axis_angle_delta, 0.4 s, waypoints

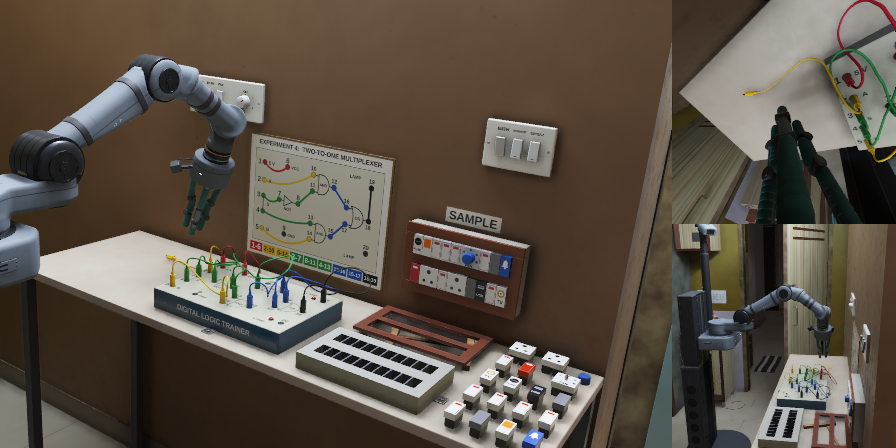R 680 18 136, 3 35 -94, 14 -93 -34, 25. Base. Camera -688 -1132 682, 84 46 -28, 49 -87 7

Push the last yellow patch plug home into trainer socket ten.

position: 4.4 7.7 -6.1; rotation: 0.50 0.08 -0.86 28.3
base: 0.0 0.0 0.0
